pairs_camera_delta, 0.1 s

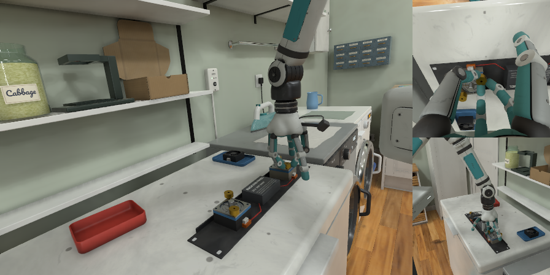R 234 74 662, 11 96 24, -98 6 19, 16, tips 0 -16 146, 90 -29 145, 9 14 145, -10 12 145, -89 -29 145. Base. Camera 313, -11 -96 -24

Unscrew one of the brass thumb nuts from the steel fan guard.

position x=+0 y=-1 z=-1 rotation rx=-2.9 ry=-25.0 rz=-6.3 grip=-15 thumb thumb_x=+0 thumb_y=+14 thumb_z=-8 index index_x=+0 index_y=+0 index_z=+0 middle middle_x=-4 middle_y=-12 middle_z=-7 ring ring_x=+7 ring_y=-8 ring_z=-6 little little_x=+0 little_y=+0 little_z=+0 | base forward=+0 left=+0 turn_left=+0.0
